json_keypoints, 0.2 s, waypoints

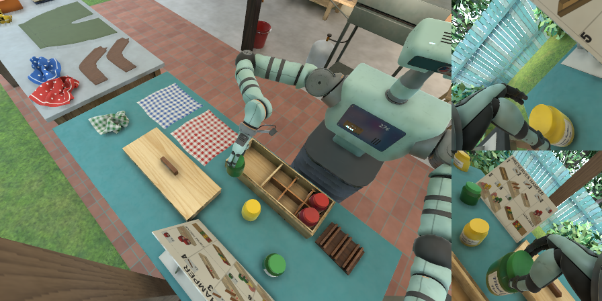R 479 -289 968, 5 1 -100, 99 9 5, 48, tips 14 9 105, 18 70 106, 4 71 106. L 745 308 893, 6 0 -100, -100 0 -6, 77, tips 12 6 105, 18 -84 105, 3 -84 106. Base. Camera 843 -75 1646, -45 -33 -83, -68 73 7
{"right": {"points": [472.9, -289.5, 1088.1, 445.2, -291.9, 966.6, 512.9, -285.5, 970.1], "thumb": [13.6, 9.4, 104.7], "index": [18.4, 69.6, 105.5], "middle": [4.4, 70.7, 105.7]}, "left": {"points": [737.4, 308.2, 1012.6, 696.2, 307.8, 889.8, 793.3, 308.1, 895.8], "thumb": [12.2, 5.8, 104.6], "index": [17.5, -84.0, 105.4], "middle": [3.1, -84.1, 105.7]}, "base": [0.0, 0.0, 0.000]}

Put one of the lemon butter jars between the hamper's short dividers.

{"right": {"points": [473.1, -289.5, 1090.1, 452.0, -291.5, 969.0, 505.8, -286.5, 971.6], "thumb": [16.2, 48.9, 91.7], "index": [16.9, 42.0, 99.4], "middle": [4.8, 56.1, 102.0]}, "left": {"points": [737.2, 309.2, 1013.2, 696.6, 309.1, 890.4, 793.1, 309.4, 896.5], "thumb": [12.2, 6.0, 105.1], "middle": [3.1, -84.3, 105.7]}, "base": [0.0, 0.9, 0.000]}
